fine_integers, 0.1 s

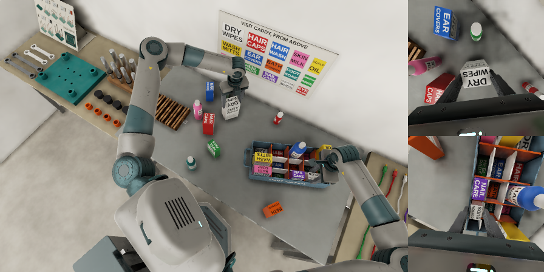R 637 -209 893, 0 0 -100, 78 63 0, 45. L 644 311 921, -1 0 -100, 91 -42 0, 78. Base. Camera 116 -85 1890, 27 33 -90, 73 -68 -3
63747,-20901,89319,-13542,-28312,47,4485,64371,31125,92084,-26462,-16877,64,7760,0,0,0

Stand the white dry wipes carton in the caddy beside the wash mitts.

62990,-20767,93447,-14032,-28067,65,4485,64026,29662,95862,-26690,-16523,80,7527,1,2,3
